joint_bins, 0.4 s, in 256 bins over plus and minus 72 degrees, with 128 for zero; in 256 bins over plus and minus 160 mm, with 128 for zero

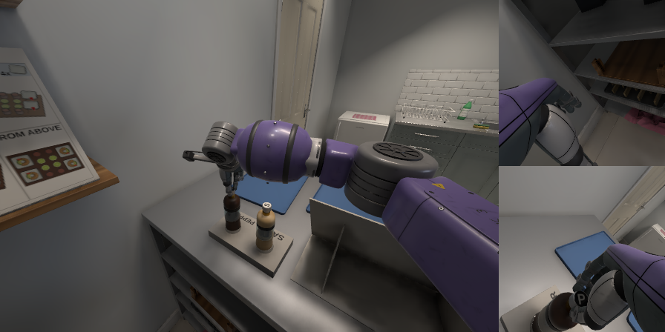R joints 105 13 -88 78 54 -84 79, 595 3 1097, 0 0 -100, 97 -23 0, 17, tips 14 30 124, 24 63 125, 6 62 125, -10 42 56. L joints -7 5 -7 90 -22 -37 40, 303 200 654, 0 -1 -100, -96 -30 0, 96, tips 15 12 123, 21 -106 124, 4 -106 125, -13 -107 122. Torso joints 509. Base. Head -6 29. Camera 129 -9 1431, 87 -9 -48, -10 -100 0

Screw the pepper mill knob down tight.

130 122 126 122 129 119 143 8 128 128 128 128 128 128 128 128 128 128 128 128 128 128 128 129 128 128 128 255 128 128 128 128 128 128 128 128 128 128 128 128 127 128 128 128 128 128
